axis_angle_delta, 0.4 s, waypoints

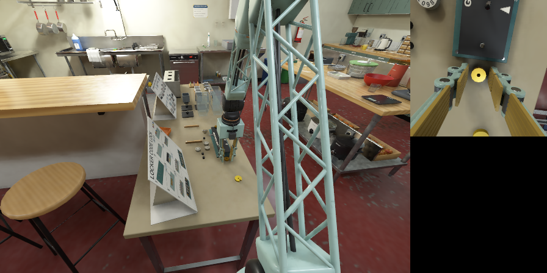R 594 -301 25, 0 0 -100, -39 -92 0, 39. Base. Head -31 36. Camera 55 165 680, 69 -41 -59, -51 -86 0

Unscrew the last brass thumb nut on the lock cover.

position: 0.9 -0.3 3.5; rotation: 0.00 0.00 -1.00 6.7
base: 0.0 0.0 0.0
